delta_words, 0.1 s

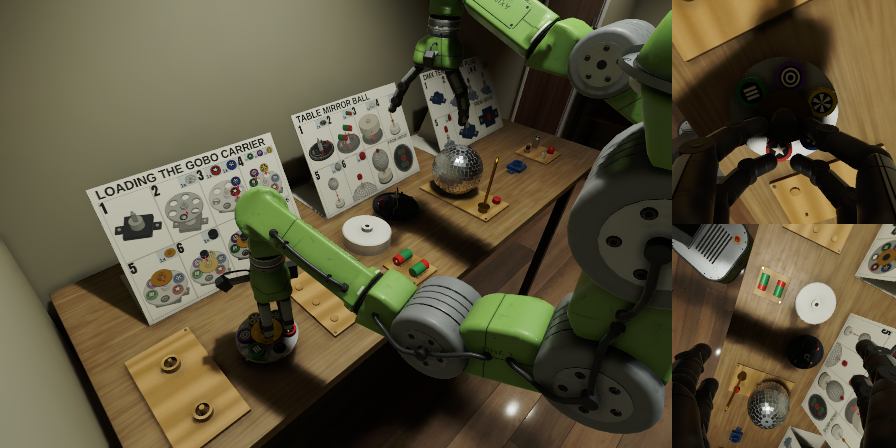R 202 330 832, -2 100 -1, -91 -1 41, 126, tips 18 -74 147, 18 74 147, -18 74 147, -18 -74 147. L -107 621 511, 0 100 0, -31 0 95, 30, tips 18 23 147, 18 -23 147, -18 -14 144, -18 14 144. Base. Camera 699, 1 61 79, 100 -2 0

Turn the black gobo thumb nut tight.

R right 0 L left 4 away 8 ccw 29 open 2t500500500i500498500m500492502r500509503 B500500500
